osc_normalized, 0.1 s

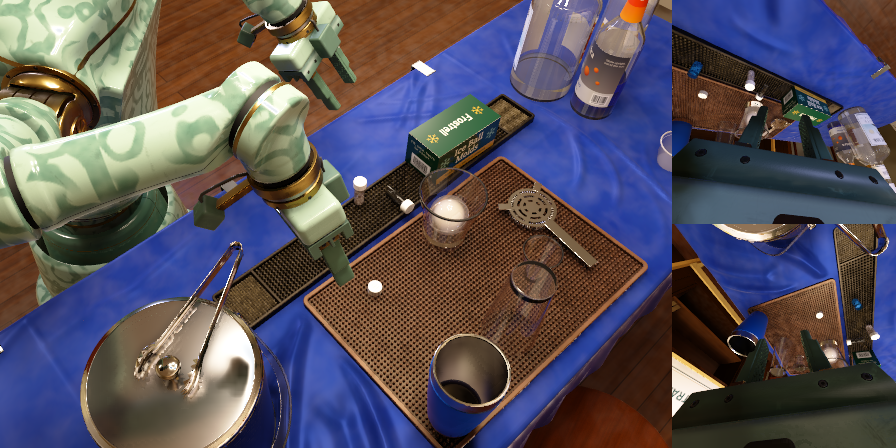R 519 -405 263, 30 -6 -95, -53 82 -22, 46. L 512 -56 197, 49 -2 -87, 40 89 21, 44. Camera 545 -777 840, -3 59 -81, 100 6 0

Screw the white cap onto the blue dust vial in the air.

[0.044, 0.054, -0.126, -0.054, 0.136, 0.261, 0.16, 0.108, -0.031, 0.009, 0.139, -0.179, -0.169, 0.19]
